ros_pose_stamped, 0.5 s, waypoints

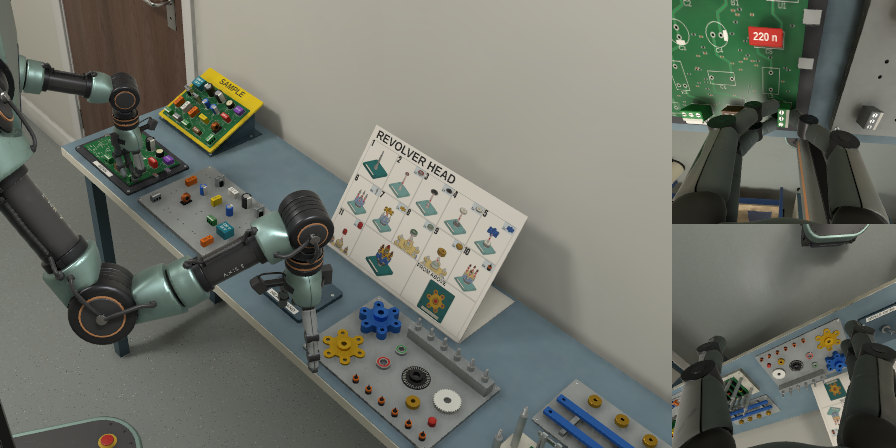R 509 -358 243, 0 0 -100, 0 100 0, 126, tips 0 -75 146, 12 74 147, -12 74 147. L 308 443 23, -1 2 -100, 44 -90 -3, 9, tips 0 13 145, 12 -13 147, -12 -13 146. Base. Camera 229 -1244 1245, 27 72 -64, 95 -30 6
right_pose: {position: {x: 0.5090, y: -0.3578, z: 0.2433}, orientation: {x: 0.000, y: -1.000, z: 0.000, w: 0.001}}
right_gripper: {position: 0.1261}
right_thumb: {thumb_x: 0.0000, thumb_y: -0.0749, thumb_z: 0.1456}
right_index: {index_x: 0.0115, index_y: 0.0736, index_z: 0.1467}
right_middle: {middle_x: -0.0115, middle_y: 0.0736, middle_z: 0.1467}
left_pose: {position: {x: 0.3077, y: 0.4431, z: 0.0233}, orientation: {x: -0.974, y: -0.224, z: 0.005, w: 0.013}}
left_gripper: {position: 0.0088}
left_thumb: {thumb_x: 0.0000, thumb_y: 0.0126, thumb_z: 0.1454}
left_index: {index_x: 0.0115, index_y: -0.0131, index_z: 0.1466}
left_middle: {middle_x: -0.0115, middle_y: -0.0134, middle_z: 0.1464}
base: {forward: 0.0000, left: 0.0000, turn_left: 0.000}

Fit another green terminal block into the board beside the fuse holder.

right_pose: {position: {x: 0.5092, y: -0.3575, z: 0.2434}, orientation: {x: 0.000, y: -1.000, z: 0.000, w: 0.001}}
left_pose: {position: {x: 0.3077, y: 0.4435, z: 0.0231}, orientation: {x: -0.975, y: -0.224, z: 0.005, w: 0.013}}
left_gripper: {position: 0.0172}
left_thumb: {thumb_x: 0.0000, thumb_y: 0.0167, thumb_z: 0.1455}
left_index: {index_x: 0.0115, index_y: -0.0176, index_z: 0.1466}
left_middle: {middle_x: -0.0115, middle_y: -0.0163, middle_z: 0.1464}
base: {forward: -0.0001, left: -0.0001, turn_left: -0.001}
